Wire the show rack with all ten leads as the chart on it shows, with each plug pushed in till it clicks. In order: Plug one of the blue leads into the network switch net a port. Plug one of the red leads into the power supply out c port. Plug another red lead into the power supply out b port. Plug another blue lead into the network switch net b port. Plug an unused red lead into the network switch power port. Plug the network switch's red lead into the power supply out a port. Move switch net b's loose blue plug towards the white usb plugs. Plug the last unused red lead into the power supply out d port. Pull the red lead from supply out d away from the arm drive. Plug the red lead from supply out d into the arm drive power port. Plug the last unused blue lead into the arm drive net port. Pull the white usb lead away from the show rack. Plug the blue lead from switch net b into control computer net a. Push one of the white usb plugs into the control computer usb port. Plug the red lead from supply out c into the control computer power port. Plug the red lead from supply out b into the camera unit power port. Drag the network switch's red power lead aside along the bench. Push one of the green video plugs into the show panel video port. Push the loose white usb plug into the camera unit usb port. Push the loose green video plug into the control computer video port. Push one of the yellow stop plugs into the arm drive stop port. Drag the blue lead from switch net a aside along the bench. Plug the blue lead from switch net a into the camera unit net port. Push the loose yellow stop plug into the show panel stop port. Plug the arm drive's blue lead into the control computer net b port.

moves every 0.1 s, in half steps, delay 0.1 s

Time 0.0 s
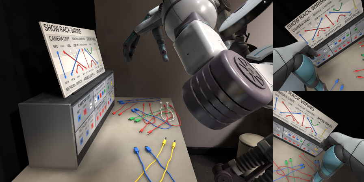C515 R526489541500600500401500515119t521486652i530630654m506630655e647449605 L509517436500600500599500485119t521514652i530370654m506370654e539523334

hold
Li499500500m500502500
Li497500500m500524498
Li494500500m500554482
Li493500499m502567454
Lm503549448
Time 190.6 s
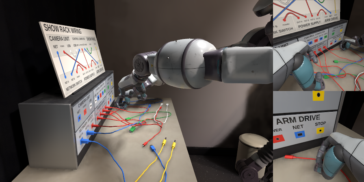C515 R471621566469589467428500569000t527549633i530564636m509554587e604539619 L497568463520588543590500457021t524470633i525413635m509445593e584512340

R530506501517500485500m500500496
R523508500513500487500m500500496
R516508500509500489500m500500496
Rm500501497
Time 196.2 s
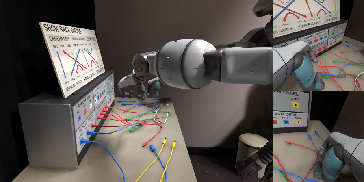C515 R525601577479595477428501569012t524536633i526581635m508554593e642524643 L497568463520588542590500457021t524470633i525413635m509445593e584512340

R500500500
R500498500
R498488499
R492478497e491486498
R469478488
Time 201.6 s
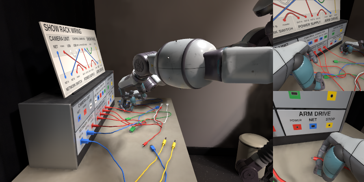C515 R479621556474589463417499556000t525543633i529568635m509554581e607539622 L497568463520588543590500457021t524470633i525413635m509445593e584512340

R502452497500520500500t501506498i500494497e494484501
R505432491498538499500t501504498i500497498m500501498e485482493
R507422475498556499500i500496498e463486473
R508424458500570497500t501506498e437492447
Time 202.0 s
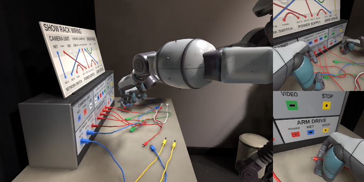C515 R480612555469589466427500568000t525543633i528568635m509555579e606536622 L497568463520588542590500457021t524470633i525413635m509445593e584512340

R504436440502578497500t501506497i501494497e412500418
R493452431502578497500t501507497i501493496e398504394
R466482443502576497500t501508496m500500501e392516369
R441506461502572497500t501509496i501492495e401524358
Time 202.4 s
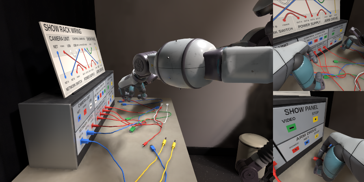C515 R480598545456588486472501596000t525543633i528568636m509556578e590536607 L497568463520588542590500457021t524470633i525413635m509445593e584512340

R439520480502550497500e431520384
R452522493501524498500t501510496i502490495e460510428
R468516502503510500500
R479510504
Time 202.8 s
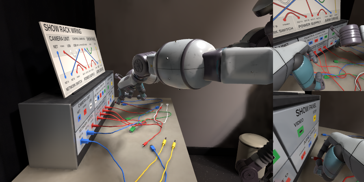C515 R467601541455589503509501600000t525543633i527568636m509556579e575540582 L496568463520588542590500457021t524470633i525413635m509445593e584512340

R486504502
R493504499t501507497i501493497m500500499
Rt501505498i501496498
hold
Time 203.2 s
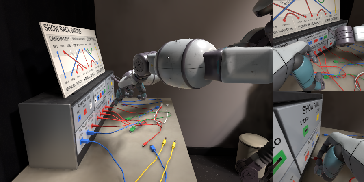C515 R465602541455589505510500600000t525543633i527568636m509556578e574540581 L497568463520588542590500457021t524470633i525413635m509445593e584512340

hold
hold
hold
R497500500496500499500
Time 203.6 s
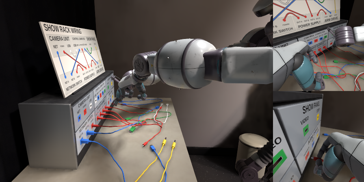C515 R465602541455589505510500600000t525543633i528568636m509556578e574540581 L497568463520588542590500457021t524470633i525413635m509445593e584512340

R497498500492500497500
R496494502491500495500
R493492502488502493500
R490490503485502490500
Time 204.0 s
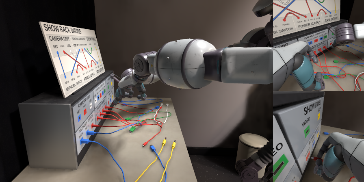C515 R464601541458591499510506599000t525543633i528568636m509556578e574540581 L497568463520588542590500457021t524470633i525413635m509445593e584512340

R490492503486502492500
R490494503491500495500
R492498501495500496500
R492498501498500499500
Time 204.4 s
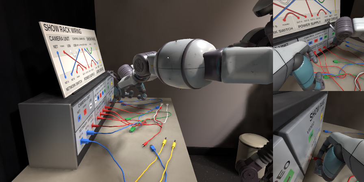C515 R462600541462592492511513598000t525543633i528568636m509556578e574540581 L497568463520588542590500457021t524470633i525413635m509445593e584512340

R492500501
R494500501500502500500
R497500500
R497500500500502500500t502506497i501494497m500500501
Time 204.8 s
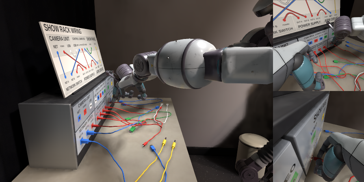C515 R461600541463592492512514598000t525543633i528568636m509556578e573539579 L497568463520588542590500457021t524470633i525413635m509445593e584512340

R497502500t502507497
Rt502508497i501493496
Rt502509496i501492495
Rt502510496i501491495
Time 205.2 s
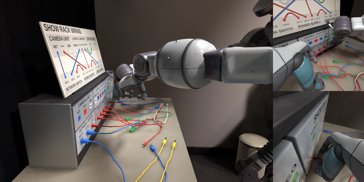C515 R461600541462592492513514598000t525543633i528568636m509556579e573539579 L497568463520588542590500457021t524470633i525413635m509445593e584512340

hold
Rt503510495
Rt503514493i503487492m500500501
R499502502502502501500t504522487i505479486
Rt505526484i505475482
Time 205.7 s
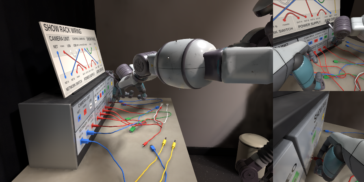C515 R461600541462592492513513598000t525544633i530568636m509556579e573540579 L497568463520588542590500457021t524470633i525413635m509445593e584512340

R493500499500504503500t504527484i503474481
R492502501502504504500t505527484m500500499
R489502501
R485502503502502501500i506474481
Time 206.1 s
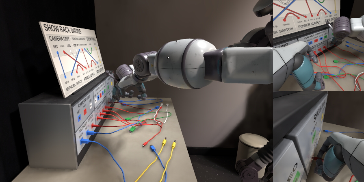C515 R461600541460592494515513598000t524544633i527568637m509556580e573540578 L497568463520588543590500457021t524470633i525413635m509445593e584512340

R483502505
R482502504
R479502504t505526484i506474480
R479502504e493490487
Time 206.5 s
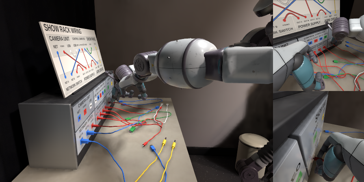C515 R459600541460591495515512598000t523544633i527568637m509556579e572540576 L497568463520588542590500457021t524470633i525413635m509445593e584512340

R481502505
R479502507
hold
R482502506
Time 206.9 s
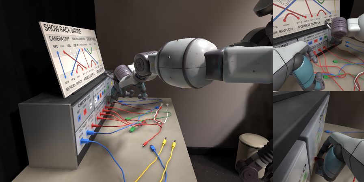C515 R458600541460591495515512598000t521545633i527569637m509556579e571539575 L497567463520588543590500457021t524470633i525413635m509445593e584512340

R496504502
hold
R496504502
hold
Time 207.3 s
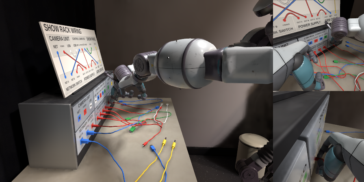C515 R458600541460591495515512598000t520545633i527568637m509556579e571539575 L497568463520588542590500457021t524470633i525413635m509445593e584512340

hold
hold
R499502502
hold
hold
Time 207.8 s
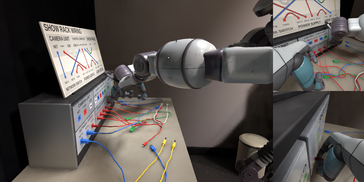C515 R458600541460591495515512598000t521545633i528568637m509556579e571539575 L497568463520588542590500457021t524470633i525413635m509445593e584512340

hold
R500500500
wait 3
Rt505520489i504479486
Rt502507497i501492496
Rt500499500i500501500
hold
Rt500499500
Rt500499500i500501500
Rt500497500i499503500
Rt502492500i499509499m500499504
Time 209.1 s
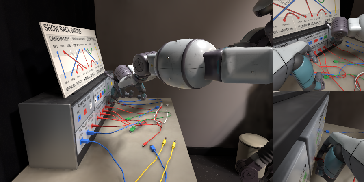C515 R458600541460591495515512598000t520543633i527570637m509556579e571539576 L497568463520588542590500457021t524470633i525413635m509445593e584512340

Rt503493500i499510498m500500507
Rt503497500i500505498m500500507
Rt502500500i500501499m500500508
R499498502m500500506
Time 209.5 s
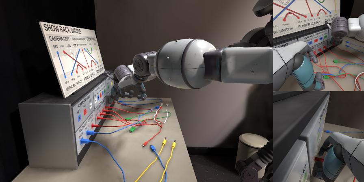C515 R458600541460591495515512598010t523537633i527579635m509555586e571539576 L497568463520588542590500457021t524470633i525413635m509445593e584512340

R500496503t500501500m500499506
R506488502
R516478502t500498500i499503500
R534464515503498502500t500496500i499504500
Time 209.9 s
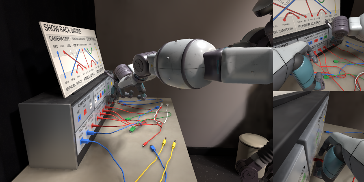C515 R459598541460591495515512598008t524538633i527578635m509554593e572539576 L497568463520588543590500457021t524470633i525413635m509445593e584512340

R552460534506494505500i499504500
R560484566511492506500e549490590
R562516590512490504500e559498596
R557538602511490506500e568510595
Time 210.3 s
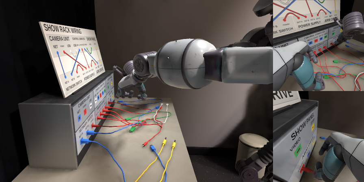C515 R471594554456590499510505599014t524534633i526583635m509554593e582537595 L497568463520588543590500457021t524470633i525413635m509445593e584512340

R552548602511492506500e570510589
R549548600508494503500e569510577
R547544596e566508568
R541536584e557508553
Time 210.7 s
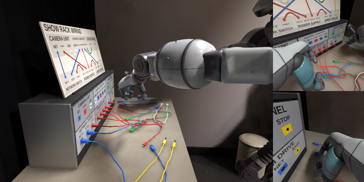C515 R481603573453588502505500600014t524534633i526583635m509554593e593539609 L497568463520588543590500457021t524470633i525413635m509445593e584512340

R533530565e545504540
R521520545e530500526
R512514527
R504506511
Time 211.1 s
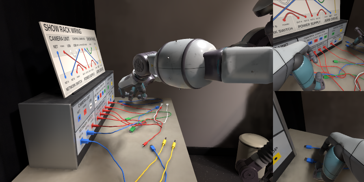C515 R487608586453588502505500600014t524534633i526583635m509554593e604539619 L497568463520588543590500457021t524470633i525413635m509445593e584512340

hold
R500498500
hold
hold
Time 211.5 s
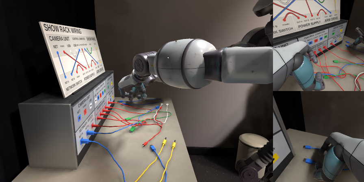C515 R487609587453588502505500600014t524534633i526583635m509554593e604540619 L497568463520588542590500457021t524470633i525413635m509445593e584512340

hold
R493504502
R485510503
R472520506500500503500
R463530509
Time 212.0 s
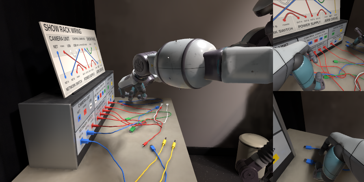C515 R486610587453589502505500600014t524534633i526583635m509554593e603540618 L497568463520588542590500457021t524470633i525413635m509445593e584512340

R464538507500500503500
R472542503500500503500e481512479
R483538502e488510486
R493528499
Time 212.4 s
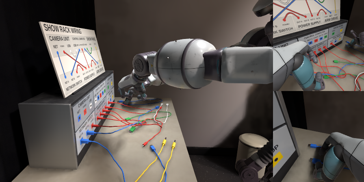C515 R479617589452588502505500600014t524534633i526583635m509554593e599543614 L497568463520588542590500457021t524470633i525413635m509445593e584512340

R500518503
R502510501
Rt500503501i500497501
R500510500t499504501i500496501
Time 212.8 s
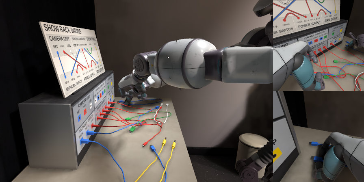C515 R478620589451587502505500600014t525534633i526582635m509554593e599545612 L497568463520588543590500457021t524470633i525413635m509445593e584512340

hold
Rt499503500i500495500
Ri500495500
Rt499502500
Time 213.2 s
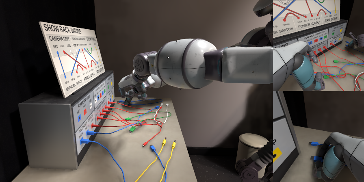C515 R478620589451587502505500600009t525537633i526578635m509554593e599545612 L497568463520588543590500457021t524470633i525413635m509445593e584512340

Rt499502501i500496501
Rt499503501i500496501
Rt499503500i501496500
Rt499500500i500499500
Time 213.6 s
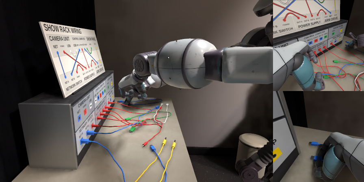C515 R478620589451587502505500600004t525539633i527573636m509554593e599545612 L497568463520588543590500457021t524470633i525413635m509445593e584512340

Rt500509496i502491495m500500498
Rt501518491i503483489m500499496
Rt502525487i505477485
Rm500500496
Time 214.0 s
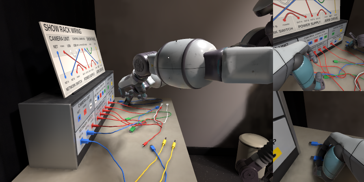C515 R478621589451587502505500600001t526541632i529571635m509554591e599545612 L497568463520588543590500457021t524470633i525413635m509445593e584512340

Rt502525488i502476485m500500496
Rt503525487i504476484m500500496
Rm500500496
Rm500500496
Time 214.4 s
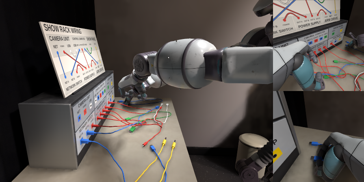C515 R478620589451587502505500600001t524541632i528571636m509554586e599545612 L497568463520588543590500457021t524470633i525413635m509445593e584512340

hold
R502508501m500500497
R502506501
R502498501m500501498
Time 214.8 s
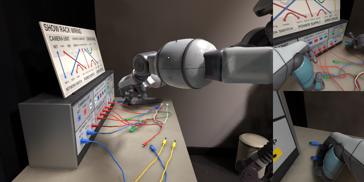C515 R478620589451587502505500600001t524541632i528571636m509554581e599545612 L497568463520588543590500457021t524470633i525413635m509445593e584512340

R502486501
R502458494t505524487i505477484m500502498
R504426482t504520490i504480487m500501498e500468510
R510414459t504516493i503483490m500501497e490464503
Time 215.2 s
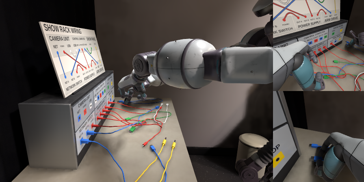C515 R478614588451587502505500600001t524542633i527571636m509555579e599544613 L497568463520588542590500457021t524470633i525413635m509445593e584512340

R517422427501502498500t503515493i503484490m500501498e479472488
R521438399501508498500t504518492i504482489m500501500e462486467
R518454384502514497500t503520490i501480486m500500501e445496444
R497476388502518497500t504523487i498479485e433506421
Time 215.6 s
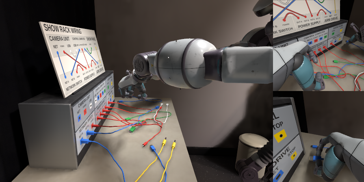C515 R482598572451587504509500600001t524542633i531571636m509556577e595538611 L497568463520588542590500457021t524470633i525413635m509445593e584512340

R465498406504518498500t505525486i504476483e426512403
R446514439502516497500e435512408
R446522472e457510432
R457520496500504500500i505476483e475506460
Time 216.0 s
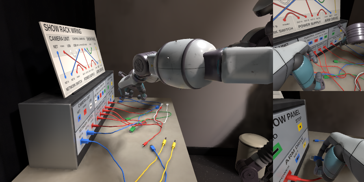C515 R473599555454588512521498598002t524542633i528571636m509556578e580540590 L496568462520588542590500457021t524470633i525413635m509445593e584512340

R472514503
R483508502
R490504500t505524487i505477484
Rt504520489i504480487m500500499
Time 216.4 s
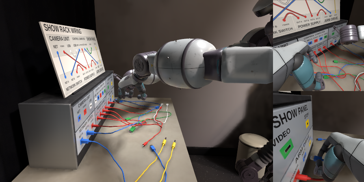C515 R468601555454588512521498598002t524541633i527571636m509556578e578541587 L497568463520588542590500457021t524470633i525413635m509445593e584512340

Rt504516492i503484490m500501498
R500500500t503512494i502487492
Rt503511495i500488493m500501500
Ri498488493m500499501
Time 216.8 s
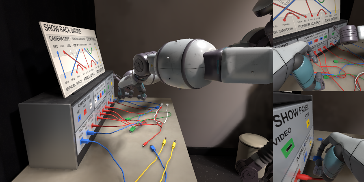C515 R468602555454588512521498598002t525541633i529571636m509557576e578541587 L497568463520588542590500457021t524470633i525413635m509445593e584512340

hold
hold
hold
R497500500503498500500
R496498499504498498500
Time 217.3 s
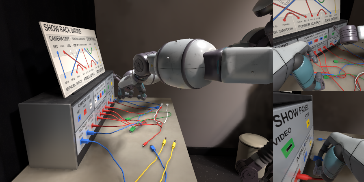C515 R468602555454588512521497598002t525541633i527571636m509556577e578541587 L497568463520588542590500457021t524470633i525413635m509445593e584512340

R493496499508498496500
R490496500511496496500
R488498498511496496500
R488498498510496497500
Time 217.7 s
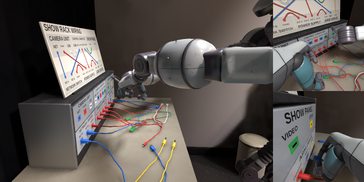C515 R466601556456588517519491598002t525541633i527571636m509556577e576540585 L497568463520588542590500457021t524470633i525413635m509445593e584512340

R490498500507498498500
R492500501
R493500499
R493500499
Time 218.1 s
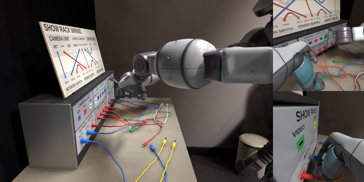C515 R464601556457588520517487598002t525541633i527571636m509556577e574539581 L497568463520588542590500457021t524470633i525413635m509445593e584512340

R494500501500498500500
R496500502
R496500502500496500500
R495500503500492500500
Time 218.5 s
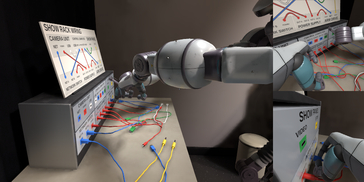C515 R463601556457588519516487598002t525541633i527571636m509556577e574539581 L497568463520588542590500457021t524470633i525413635m509445593e584512340

R492500504500490500500t503513494m500500501
R490500503500492500500t503516493i503485491
R488500503t504519491i504483489
R483500502t504521489i504481487
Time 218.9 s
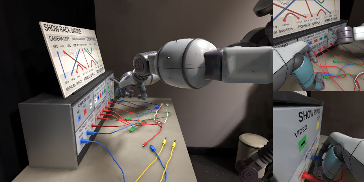C515 R463600556456588517511487599002t525541633i527571635m509556578e575539583 L497568463520588542590500457021t524470633i525413635m509445593e584512340

R480502502t505523488i505478486
R480502502t505526486i505476484e495492491
R480500502
R480500502t503526486
